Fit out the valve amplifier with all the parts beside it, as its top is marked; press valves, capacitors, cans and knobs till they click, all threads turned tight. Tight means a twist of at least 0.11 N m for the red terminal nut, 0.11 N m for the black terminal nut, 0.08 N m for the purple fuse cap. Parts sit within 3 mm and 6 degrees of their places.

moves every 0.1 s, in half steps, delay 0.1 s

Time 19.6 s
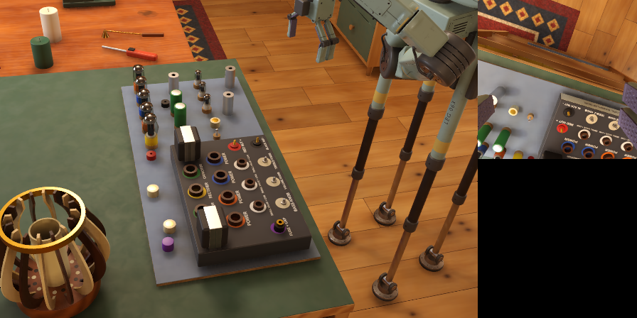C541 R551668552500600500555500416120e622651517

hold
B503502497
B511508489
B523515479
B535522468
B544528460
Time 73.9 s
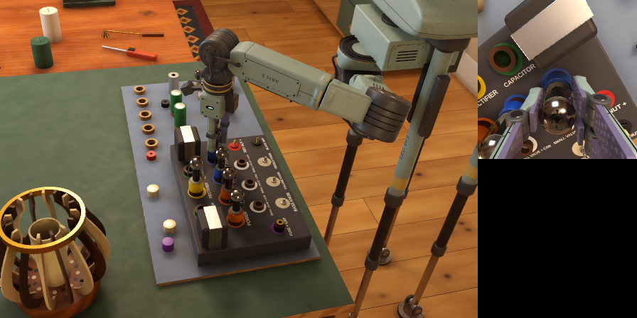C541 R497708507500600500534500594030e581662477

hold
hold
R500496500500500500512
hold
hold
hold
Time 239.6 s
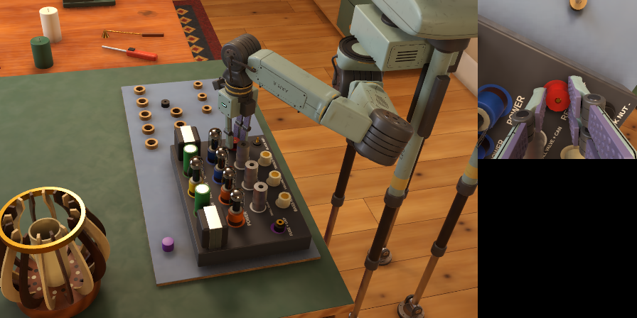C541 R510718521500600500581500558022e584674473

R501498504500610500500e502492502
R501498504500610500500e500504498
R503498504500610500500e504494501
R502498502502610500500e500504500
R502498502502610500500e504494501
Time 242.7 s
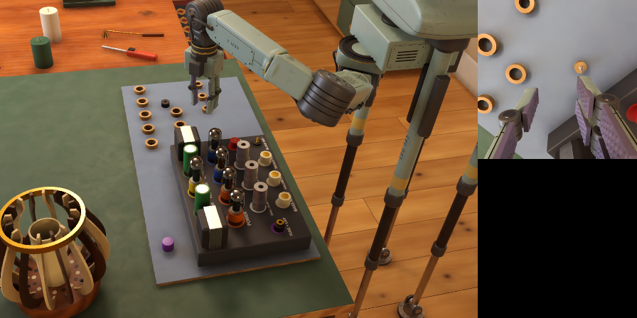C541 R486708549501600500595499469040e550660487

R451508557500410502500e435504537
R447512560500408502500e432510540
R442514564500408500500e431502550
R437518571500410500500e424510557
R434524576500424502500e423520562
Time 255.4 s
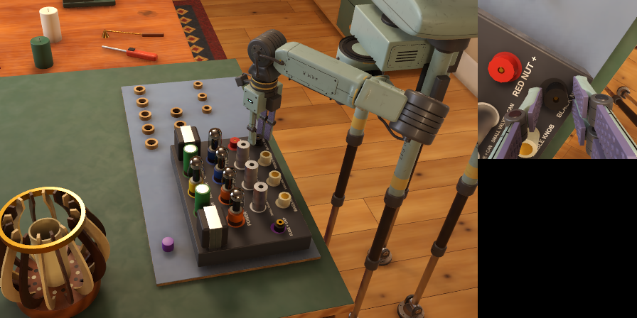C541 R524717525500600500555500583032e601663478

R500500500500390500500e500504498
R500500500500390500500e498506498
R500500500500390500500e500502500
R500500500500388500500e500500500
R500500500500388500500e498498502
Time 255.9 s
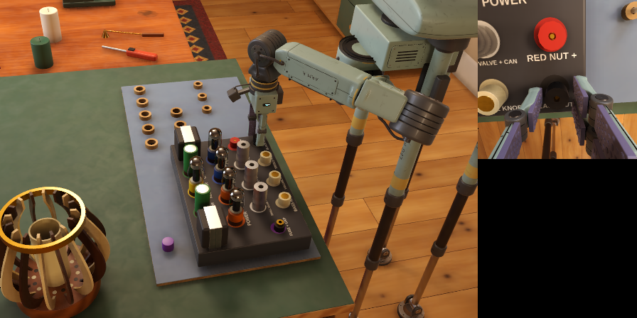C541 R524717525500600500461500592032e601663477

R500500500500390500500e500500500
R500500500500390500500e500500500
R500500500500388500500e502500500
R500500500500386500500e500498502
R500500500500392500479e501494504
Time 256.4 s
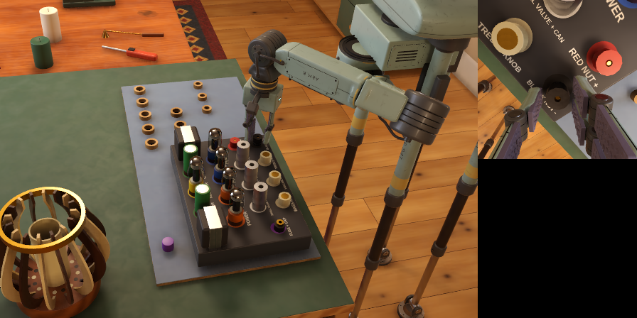C541 R524717525500600500404500528032e601663478

R500500500500410500500
R500500500500434500500e503492504
R500500500500464500500
R502500500500494500500
R502500500500532500500
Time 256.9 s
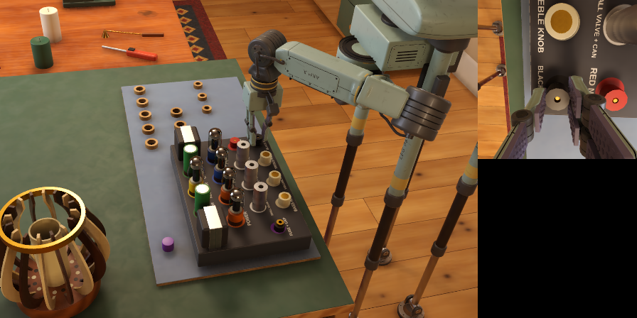C541 R524717525500600500405500470023e602661478

R502500500500568498500
R500500502500594498500e475560472
R500500502500610500500e472562476
R500500500500616500500e481542485
R500500500500616500500e493514495
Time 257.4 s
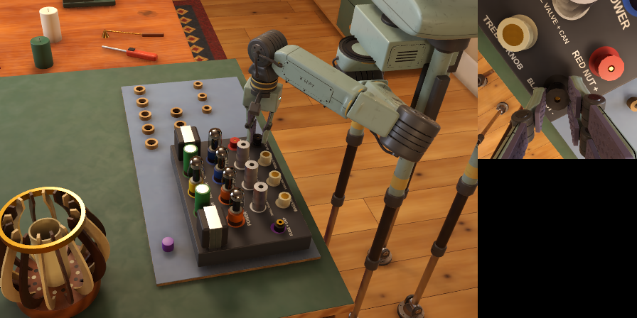C541 R524717525500600500407500538022e597671474

R500500500500618500500e502496502
R500500500500616500500e500502500
R500500502500618500500e498502500
R500500502500614500500e500494502
R500500502500618500500e498500500
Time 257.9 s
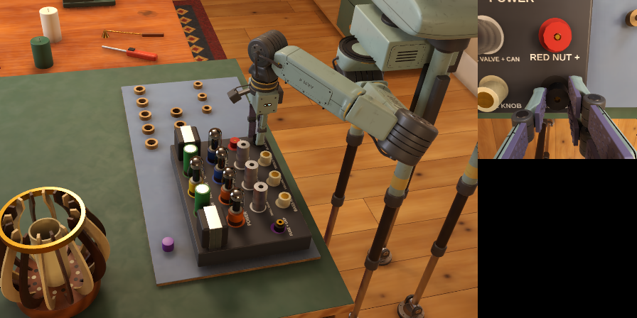C541 R524717525500600500495500600022e597673474

R500500502500618500500e500504498
R500500502500616500500e500496502
R500500502500616500500e498500500
R500500502500616500500e498504498
R500500502500616500500e500494502
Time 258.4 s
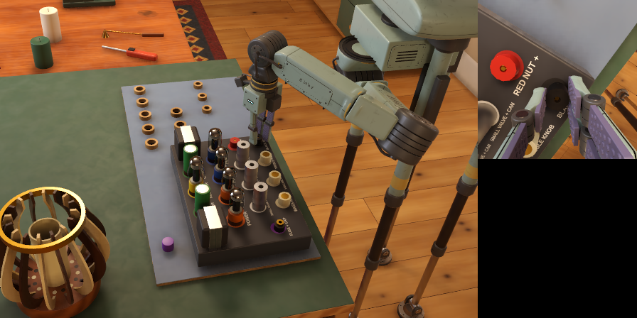C541 R524717525500600500576500565022e597673474

R500500502500616500500e498498500
R500500502500618500500e498500500
R500500502500618500500e500494502
R500500502500618500500e500498500
R500500502500616500500e500502498
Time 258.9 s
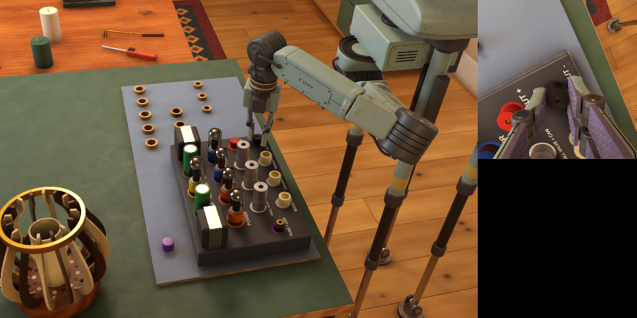C541 R524717525500600500591500459022e597672474

R502500502500618500500e502496502
R502500502500614500500e500502500
R502500502500614500500e500506498
R502500502500616500500e500504498
R502498502500614500500e497510496
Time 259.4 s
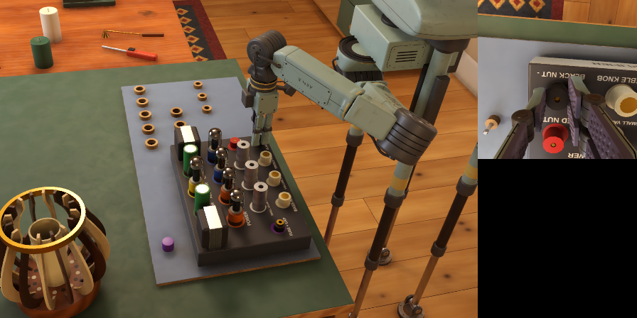C541 R524717525500600500513500401022e596673474

R502498502500594500500
R502498502502570500500e488530492
R502498502502538500500
R502498502500516500500
hold
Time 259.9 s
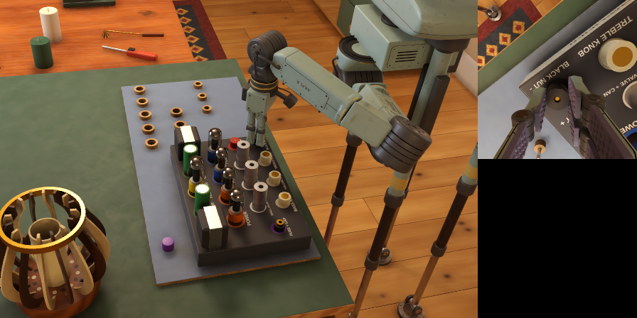C541 R524717525500600499461499408022e594677472

hold
R502498502502498500510
R502500502
hold
hold
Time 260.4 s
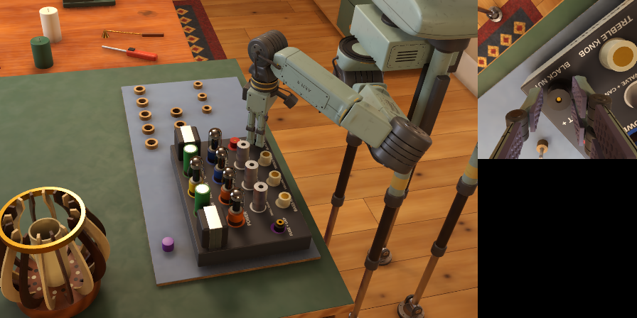C541 R525717525500600500461500408033e594678472

R500500500500498500500
R500500500500488500500
R500500500500474500500
R500502500500450500500
R500500500500428500500
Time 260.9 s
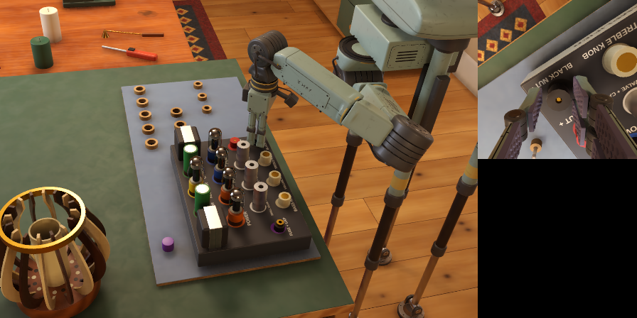C541 R524717525500600500479500402032e596675473

R500500500500408500500e523446518
R500500498500394500500
R500500498500388500500e519452519
R500498500500388500500e513468514
R500500500500386500500e505490505
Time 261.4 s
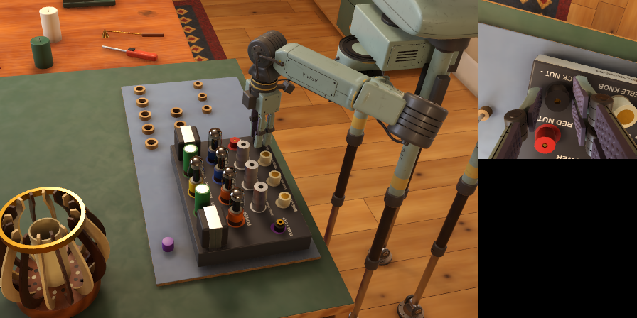C541 R524717525500600500556500417032e600665477

R500500500500386500500e500504498
R500500500500388500500e502498500
R500500500500386500500e500496502
R500500500500384500500e500504498
R500500500500386500500e500504498
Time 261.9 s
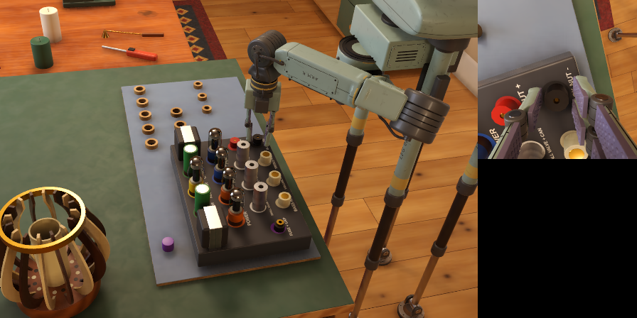C541 R525717525500600500600500503032e601662478

R500500500500386500500e500500500
R500500500500388500500e500500500
R500500500500388500500e500500500
R500500500500388500500e500500500
R500500500500386500500e502498502
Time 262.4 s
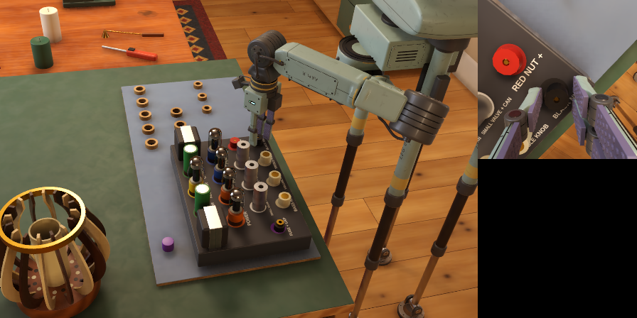C541 R524717525500600500542500591032e601663478

R500500500500384500500e502498502
R500500500500386500500e500500500
R500500500500386500500e497508496
R500500500500388500500e500500500
R500500500500388500500e501494504
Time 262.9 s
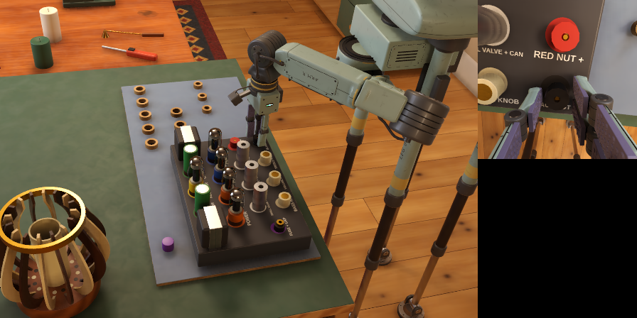C541 R524717525500600500454500589032e601663477

R500500500500386500500e498500500
R500500500500388500500e495512495
R500500500500388500500e500500500
R500500500500388500479e502500500
R500500500500410500500e503492504
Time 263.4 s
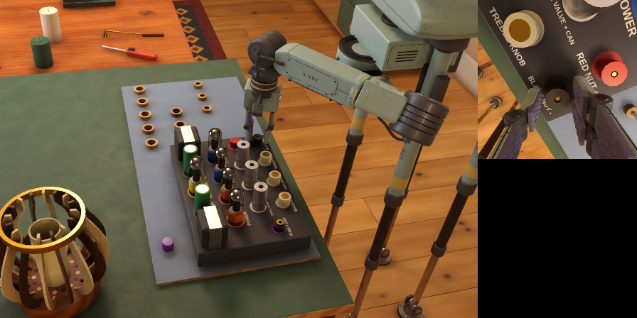C541 R524717525500600500400500509032e601663477

R500500500500434500500
R500500500500462500500
R500500500500490500500
R500500500500532500500
R500500500500568500500
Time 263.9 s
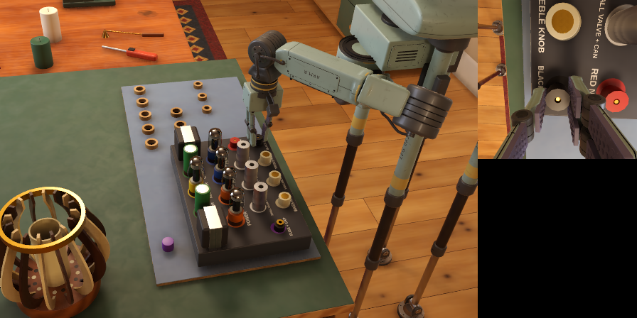C541 R524717525500600500404500471022e602660479

R500500500500596500500e475560474
R500500500500610500500
R500500500500614500500e482538487
R500500502500616500500e489520494
R500500502500614500500e498504498
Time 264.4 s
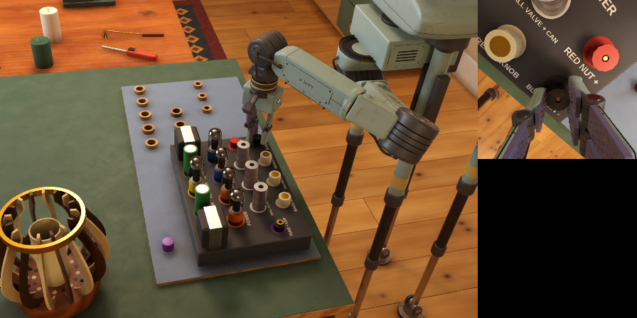C541 R524717525500600500424500564022e597673474

R500500502500616500500e500496502
R500500502500618500500e500496502
R500500502500614500500e498500500
R500500502500614500500e500494502
R500500502500616500500e498500500
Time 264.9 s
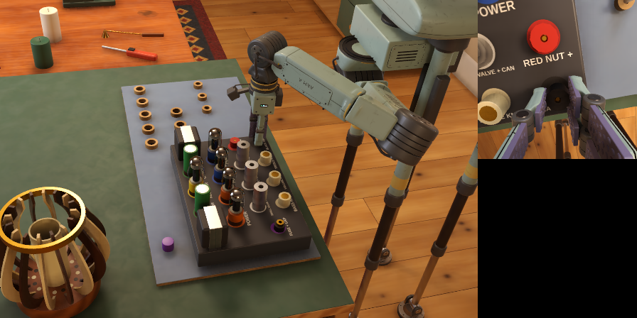C541 R524717525500600500505500600022e597673474

R500500502500616500500e498502500
R500500502500616500500e498500500
R500498502500616500500e500498500
R500498502500616500500e500498500
R502498502500618500500e500500500
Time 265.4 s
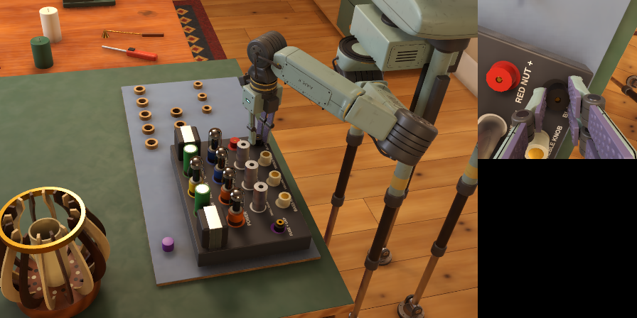C541 R524717525500600500588500548022e597673474

R502498502500616500500e500500500
R502498502500618500500e502498500
R502498502500616500500e502496502
R502498502500616500500e500496502
R502498502500616500500e500496502
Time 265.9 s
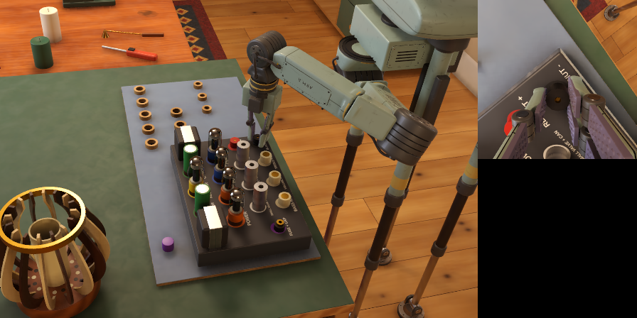C541 R524717525500600500586500449022e596673474

R502498502500614500500e502498500
R502498502500616500500e502500500
R502498502500616500500e502500500
R502498502500610500500e493518495
R502498500500592500500
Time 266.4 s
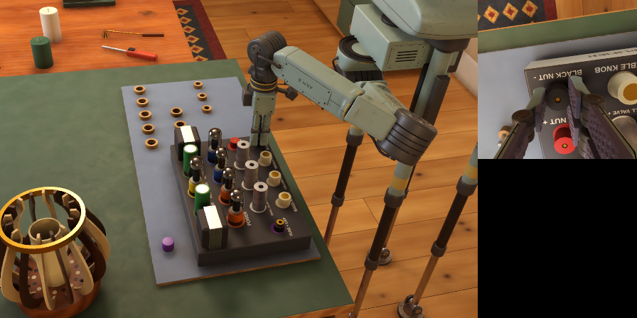C541 R524717525500600500502500400022e596673474

R502498500500568500500
R502498500500538500500
R502498500500514500500
hold
hold
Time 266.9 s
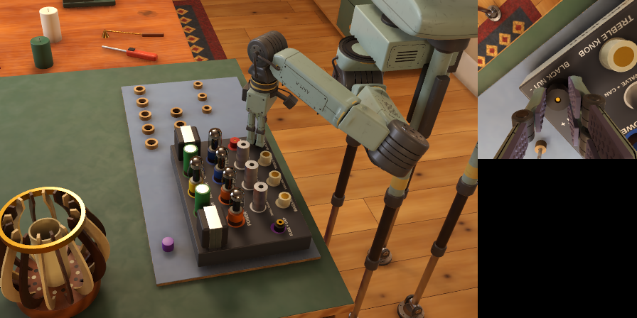C541 R524717525500600500462500408022e593680472

R502500500500500500510
R502500500500498500500
R502500500500488500500
R500500500500474500500e509480505
R500502500500450500500
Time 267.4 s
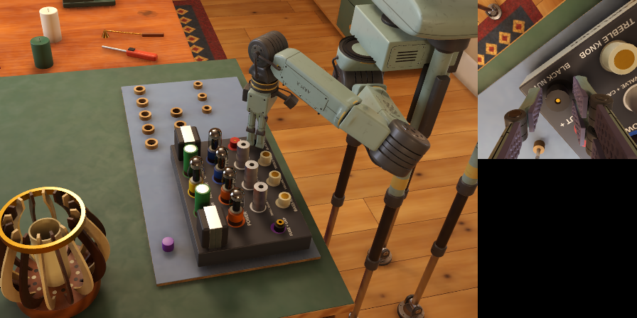C541 R524717525500600500469500405032e594678472

R500500500502428500500
R500500500502406500500e525446518
R498500500500392500500
R500500500500386500500
R500498500500388500500e516466513
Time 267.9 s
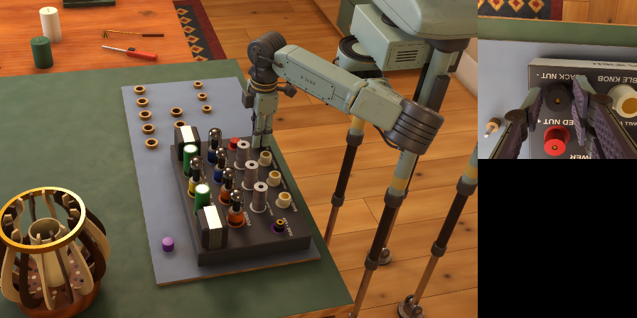C541 R524717525500600500539500408032e599668476

R500500500500386500500e503492504
R500500500500388500500e502496502
R500500500500388500500e504496501
R500500500500386500500e500500500
R500500500500388500500e500504498
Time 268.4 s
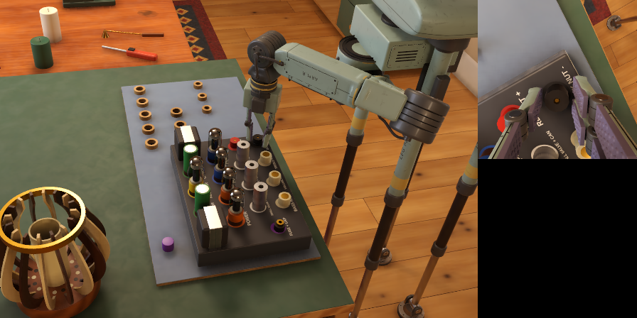C541 R524717525500600500600500493032e601663478

R500500500500386500500e500504498
R500500500500386500500e502504498
R500500500500388500500e502500500
R500500500500386500500e502500500
R500500500500386500500e500500500
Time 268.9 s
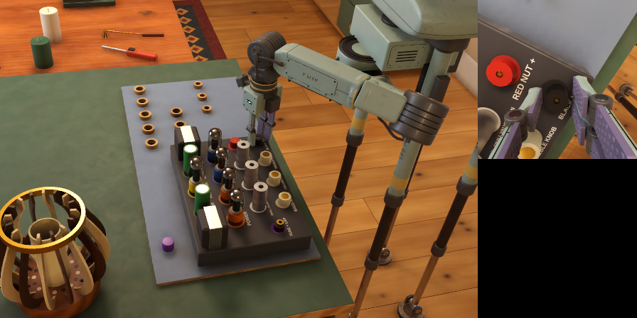C541 R524717525500600500559500581032e601663478

R500500500500390500500e500500500
R500500500500386500500e498498502
R500500500500386500500e500498502
R500500500500388500500e500498502
R500500500500388500500e500500500
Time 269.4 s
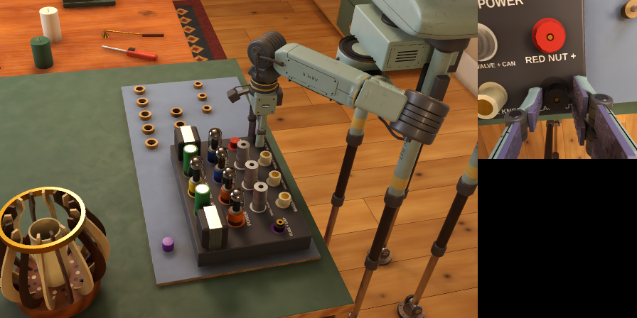C541 R524717525500600500473500596032e601663478

R500500500500388500500e497508496
R500500500500388500500e500500500
R500500500500388500500e500496502
R502500500500388500500e500502500
R500500500500390500479e500496502
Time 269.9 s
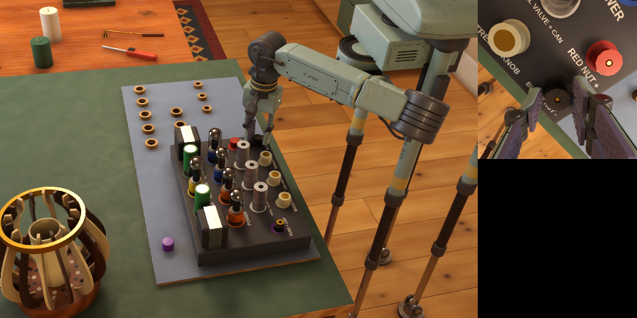C541 R524717525500600500402500520032e601663478

R500500500500410500500e498502500
R500498500500432500500e498500500
R500500500500464500500
R500500500500492500500
R500500500500532500500
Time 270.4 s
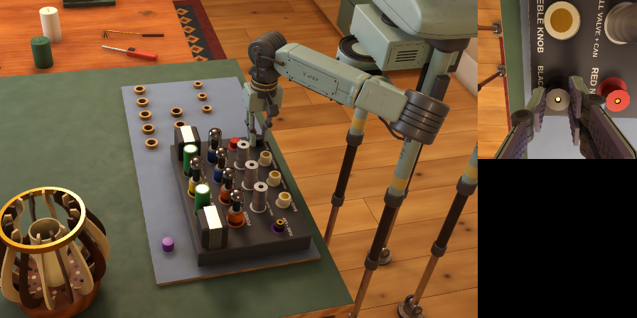C541 R524717525500600500404500471023e601663478

R500500500500568500500
R500500500500596500500e481540485
R500500500500610500500
R500500500500614500500e479544485
R500500500500616500500e491516495
